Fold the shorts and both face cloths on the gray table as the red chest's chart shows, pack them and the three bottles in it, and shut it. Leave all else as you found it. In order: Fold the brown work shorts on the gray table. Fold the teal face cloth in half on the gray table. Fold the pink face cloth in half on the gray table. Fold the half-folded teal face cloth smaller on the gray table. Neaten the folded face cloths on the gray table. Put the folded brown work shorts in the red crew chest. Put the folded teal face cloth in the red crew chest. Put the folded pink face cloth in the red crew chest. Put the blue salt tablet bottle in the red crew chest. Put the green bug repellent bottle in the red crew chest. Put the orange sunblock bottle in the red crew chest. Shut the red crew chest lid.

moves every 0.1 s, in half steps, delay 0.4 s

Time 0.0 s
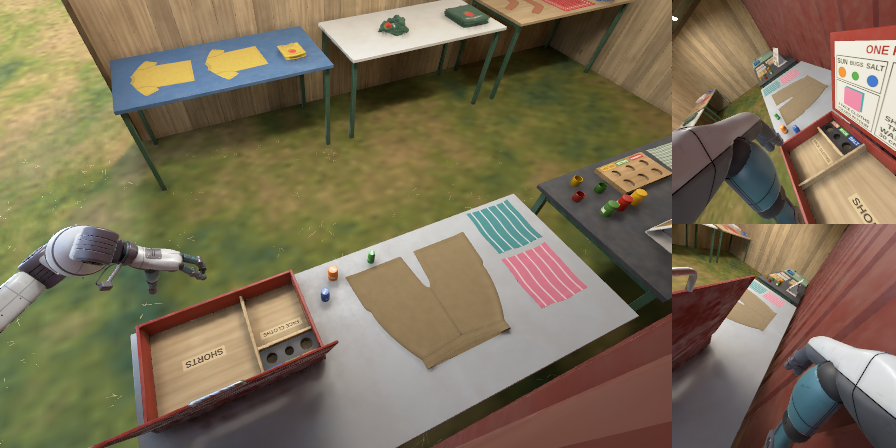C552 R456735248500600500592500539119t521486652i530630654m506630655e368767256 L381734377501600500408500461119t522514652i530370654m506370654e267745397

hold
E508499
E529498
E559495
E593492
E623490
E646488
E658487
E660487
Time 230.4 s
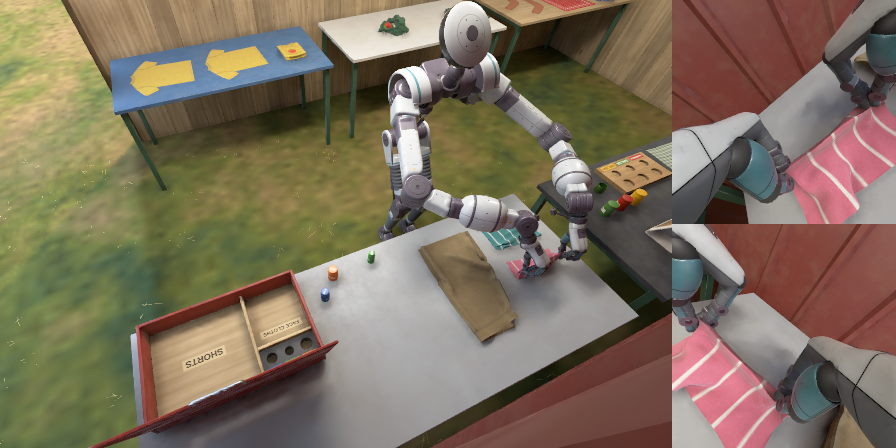C552 R709826445500600500556500417000t520549653i530560654m504561654e582765502 L753826463500600500481500598000t521456654i531439654m506440654e770773603

R510516469 L512514470
R510514469 L514514471
R512512470 L514514471
R513510473 L514510471
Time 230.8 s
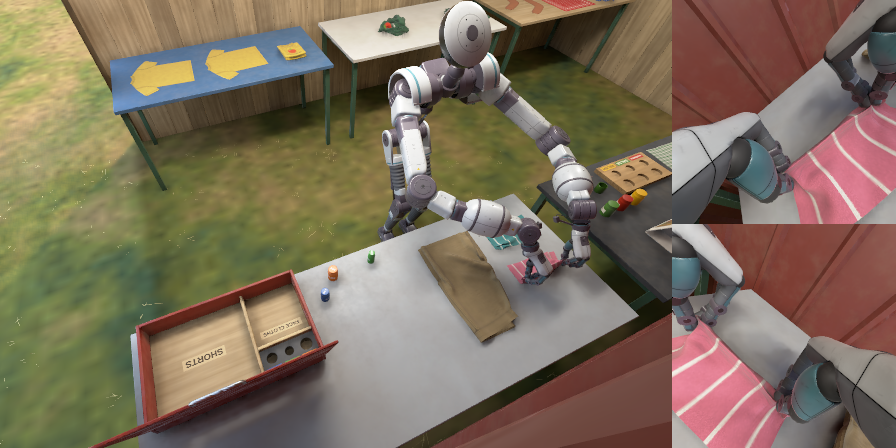C552 R712830439500600500556500417000t520549653i530560654m504561654e588765502 L756831457500600500481500598000t521456654i531439654m506440654e766774598

R511510472 L513508473
R510508474 L512506475
R508506474 L513506477
R508504477 L510506478
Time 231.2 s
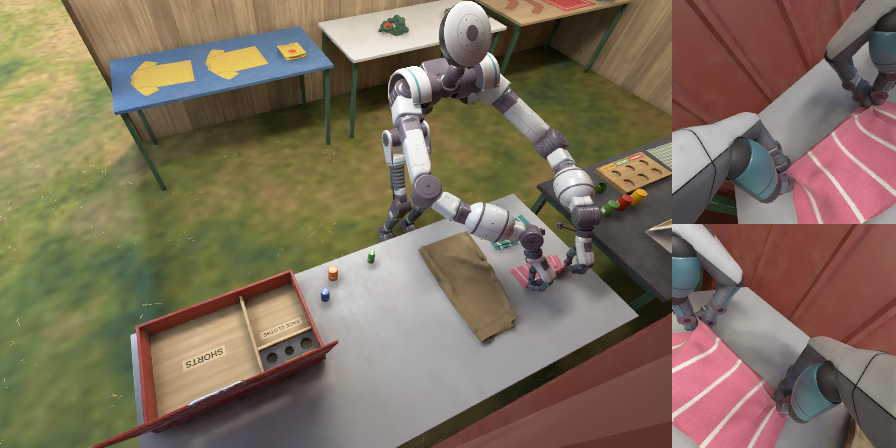C552 R714834432500600500556500417000t520549653i530560654m504561654e595766503 L759834450500600500481500598000t521456654i531439654m506440654e761774591

R509504480e522490501 L510504483
R505502487 L506502490
hold
hold
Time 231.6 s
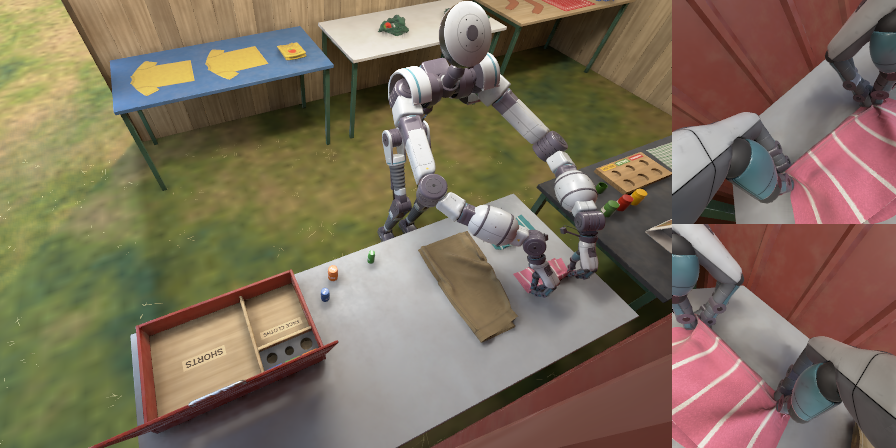C552 R716835427500600500556500417000t520549653i530560654m504561654e599766504 L762835446500600500481500598000t521456654i531439654m506440654e758774587

L500498500
hold
hold
hold
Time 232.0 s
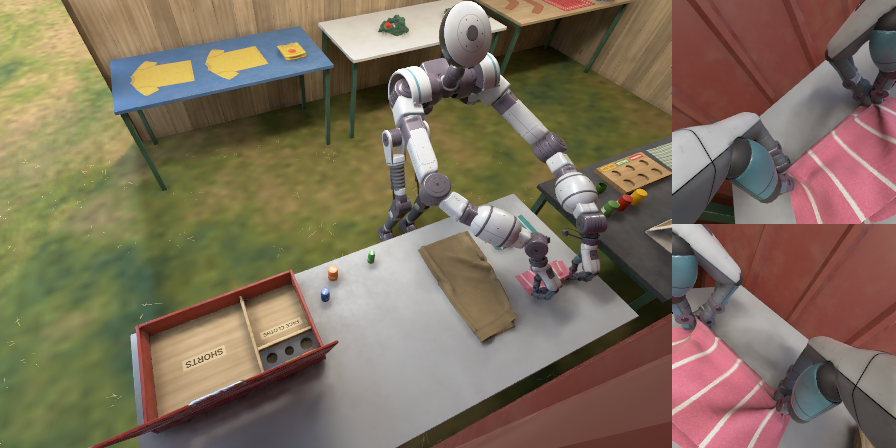C552 R717835425500600500556500417000t520549653i530560654m504561654e603765504 L762835444500600500481500598000t521456654i531439654m506440654e756773584

Rt505530487i499482492m502493496 Lt502483494i498509496m500502498
Rt503512495i500498498m501505499 Lt501495498i499497500m499492500
Rt502491499i500518502m501514500 Lt500507499i499484501m500486500
Rt502483500i501521501m501520501 Lt501511500i500482501m500482501
Rt502481501i500521500m501517501 Lt501513500i500479500m500485500
Rt501489501i500512499 Lt500507500i500487499m500489500
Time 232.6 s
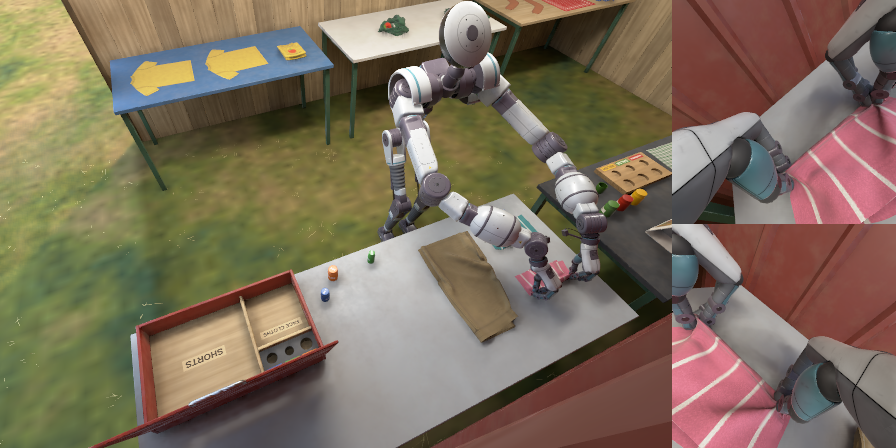C552 R717835425500600500556500417000t519549653i529560654m505561654e602765504 L762835444500600500481500598000t521456654i530439654m506440654e756773584

Lt500502500i500494499m500494500
Ri500501500 L500500500
hold
hold
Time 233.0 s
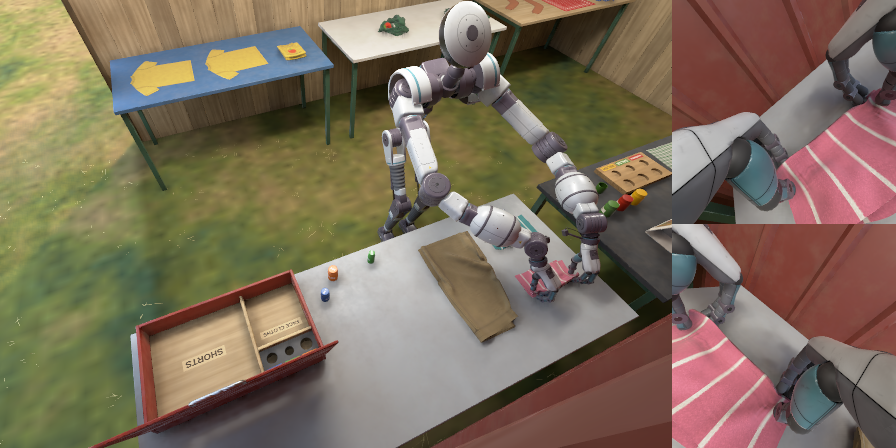C552 R717835425500600500556500417023t521536653i530579655m506580654e602765504 L763835444500600500481500598023t522465653i530422655m506422654e756773584

R503500495 L503500495
R505500487 L507500488
R508498477 L511498476
R510496469 L514494471
R511488467 L515488469
